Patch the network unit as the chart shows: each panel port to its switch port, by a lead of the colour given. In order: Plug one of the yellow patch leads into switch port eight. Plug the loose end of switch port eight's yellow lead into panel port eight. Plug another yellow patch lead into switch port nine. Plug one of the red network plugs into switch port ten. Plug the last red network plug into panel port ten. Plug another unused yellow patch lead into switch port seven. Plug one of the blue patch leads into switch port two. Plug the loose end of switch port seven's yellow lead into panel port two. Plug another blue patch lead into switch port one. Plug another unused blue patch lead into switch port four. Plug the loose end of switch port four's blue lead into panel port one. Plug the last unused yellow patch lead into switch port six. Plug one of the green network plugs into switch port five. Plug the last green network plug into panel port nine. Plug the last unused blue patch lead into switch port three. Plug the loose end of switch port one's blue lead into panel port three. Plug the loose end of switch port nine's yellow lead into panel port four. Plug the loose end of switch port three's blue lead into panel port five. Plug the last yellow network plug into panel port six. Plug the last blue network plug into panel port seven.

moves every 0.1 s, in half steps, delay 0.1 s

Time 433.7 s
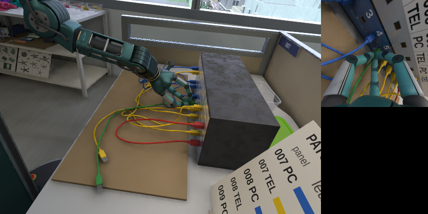C535 R528599403581558491519460411006t500490652i510506651m490506653e424534394

R502504501
R504502501
R507500501
R512500501
R516500500
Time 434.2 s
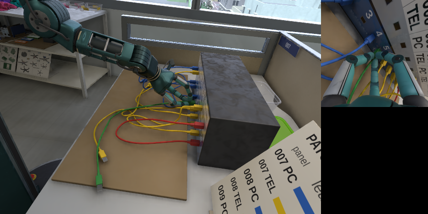C535 R528598403581559491519460411005t500490652i510506651m490506652e424534394

R518500499
R521500499
R524498499
R525498497
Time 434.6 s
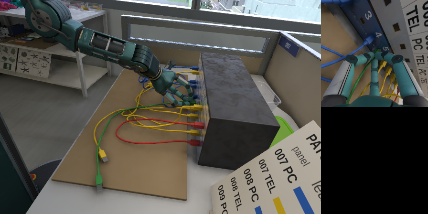C535 R529598403580559491520460410005t500490652i509505651m489506653e425533394

hold
Rt500514493i487492492m518490489
hold
Rt500512494i489494494m515491491
Rt500508497i495497498m510494495
Rt500506498i497498499m508495496
